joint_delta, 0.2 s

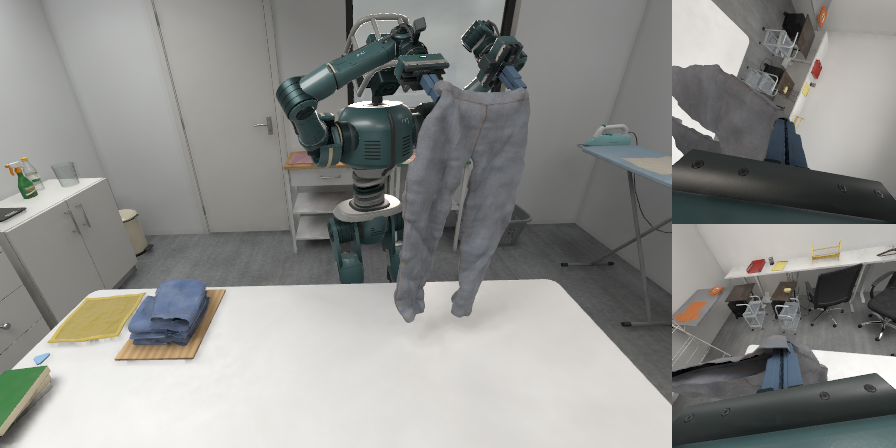R joints 125 25 -74 101 70 -100 -107, 484 -73 703, 84 -2 -54, -3 -100 -1, 2. L joints 151 39 -107 106 90 -74 -25, 490 143 705, 84 -3 -54, 54 -2 84, 2. Torso joints 494. Base. Camera 1145 -545 803, -84 28 -46, 34 94 -4

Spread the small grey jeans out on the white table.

R501499500500499499500499 L501502500502498500501498 B504528511
